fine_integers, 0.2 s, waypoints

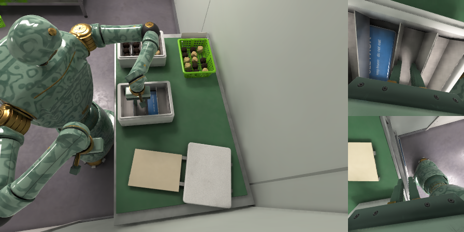R 427 -206 159, 1 0 -100, -87 -50 -1, 14. L 451 115 60, 0 -1 -100, -87 -50 1, 23. Base. Camera 720 -266 921, -8 41 -91, 92 38 9
42655,-20568,15864,-27167,15663,-42,1400,45128,11458,6041,27110,-15692,35,2326,0,0,0

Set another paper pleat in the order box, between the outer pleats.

42679,-20497,15817,-27103,15620,-72,1400,45141,11430,6089,27166,-15723,75,1926,-11,10,-3
